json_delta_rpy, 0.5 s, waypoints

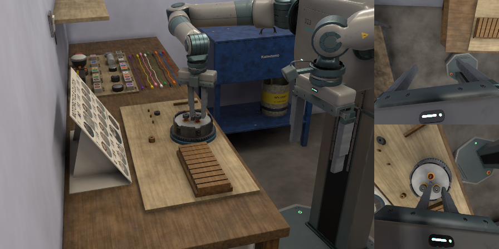R 457 -211 908, 0 0 -100, -72 70 0, 32. L 455 391 1080, 0 0 -100, 0 -100 0, 128. Base. Camera 1021 976 1552, -36 -81 -46, -91 41 -2

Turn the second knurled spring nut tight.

{"right": {"position": {"x": 0.0, "y": 0.1, "z": -0.6}, "rotation": {"roll": -0.3, "pitch": -0.1, "yaw": -32.8}, "grip": 0.00}, "left": {"position": {"x": 0.0, "y": 0.2, "z": 0.2}, "rotation": {"roll": 0.0, "pitch": -0.1, "yaw": 0.0}}, "base": {"forward": 0.0, "left": 0.1, "turn_left": 0.0}}
